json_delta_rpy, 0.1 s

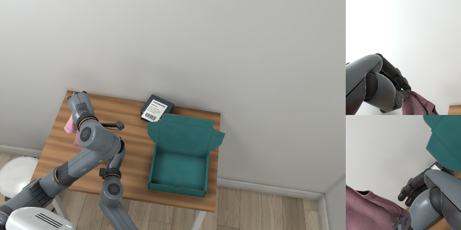R 574 95 192, 56 83 -8, 83 -56 0, 32, tips 17 23 123, 26 71 125, 6 71 124, -15 70 121. L 579 160 384, 45 41 -79, -59 -53 -61, 0, tips 15 -47 120, 24 -57 125, 6 -52 124, -13 -48 121. Base. Camera -51 -246 1323, 58 8 -81, 25 -97 8

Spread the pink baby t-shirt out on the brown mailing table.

{"right": {"position": {"x": 1.7, "y": -1.2, "z": 0.8}}}
